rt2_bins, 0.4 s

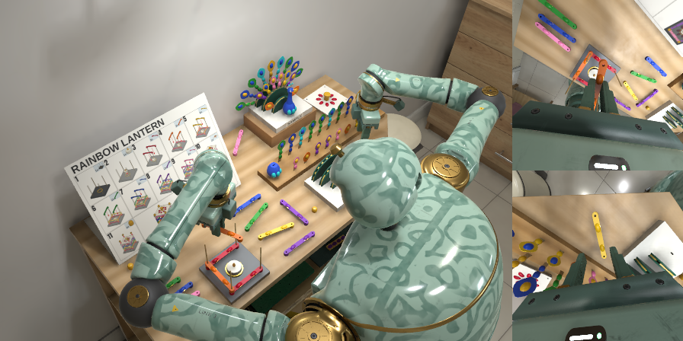R 411 -491 78, 0 0 -100, -67 74 0, 44. L 467 95 178, 0 0 -100, 24 -97 -1, 11. Base. Camera -29 555 1166, 42 -50 -76, -77 -64 0

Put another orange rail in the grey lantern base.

0 128 128 128 128 128 128 153 112 98 127 128 127 74 255 128 128 128
